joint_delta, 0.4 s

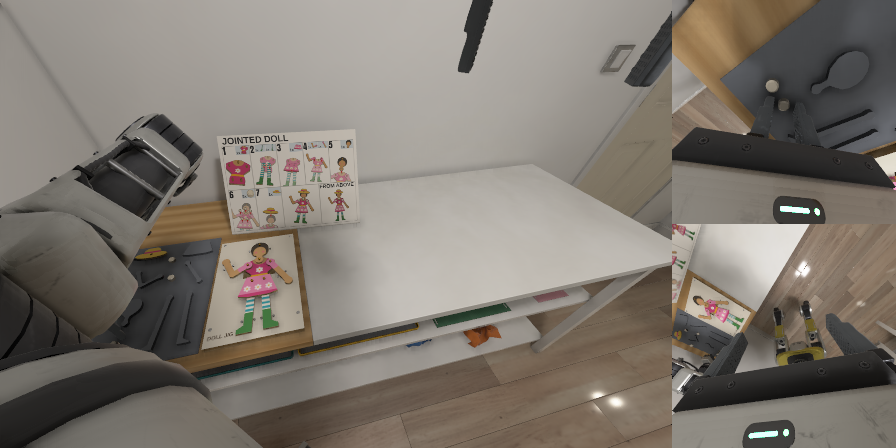R joints 150 -1 -125 62 -24 98 -132, 403 4 1285, 0 0 -100, 0 -100 0, 110. L joints 88 38 124 109 104 59 -64, 72 555 805, 0 1 -100, 100 -7 0, 28. Torso joints 430. Base. Head 29 41. Camera 114 41 1311, 66 37 -65, 49 -87 0

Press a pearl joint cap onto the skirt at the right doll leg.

L492504513492506493499500 B500500500
